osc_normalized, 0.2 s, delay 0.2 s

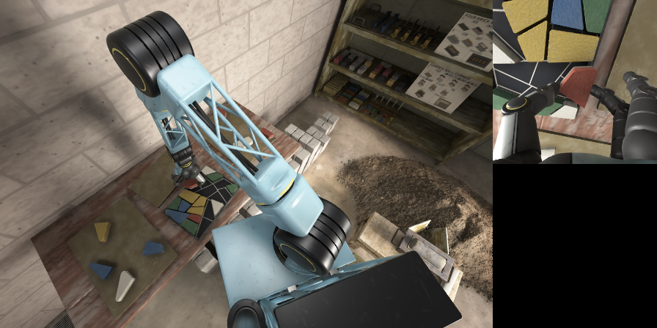R 542 293 84, 3 3 -100, 69 72 4, 52, tips 0 -39 176, 30 95 176, 0 37 178, -30 95 176. Base. Camera 5 182 1024, 49 -16 -85, -32 -95 0

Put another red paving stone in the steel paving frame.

[-0.003, 0.001, -0.020, 0.037, 0.009, 0.010, 0.51, 0.000, 0.000, 0.000, 0.000, 0.000, 0.000, 0.000, 0.000, 0.000, 0.000, 0.000, 0.000, 0.000, 0.000, 0.000]
